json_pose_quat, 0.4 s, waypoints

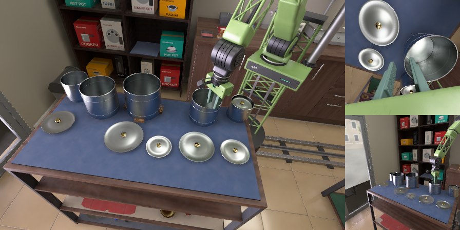R 781 -28 1067, 0 0 -100, -30 -95 0, 33. Base. Camera 1360 205 1610, -54 -42 -72, -66 74 6
{"arm": {"position": [0.781, -0.028, 1.067], "rotation": [0.001, -0.989, 0.150, 0.001], "gripper": 0.033}, "base": [0.000, 0.000, 0.000]}

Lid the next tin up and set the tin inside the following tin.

{"arm": {"position": [0.871, -0.061, 1.054], "rotation": [0.000, -0.989, 0.150, -0.001]}}
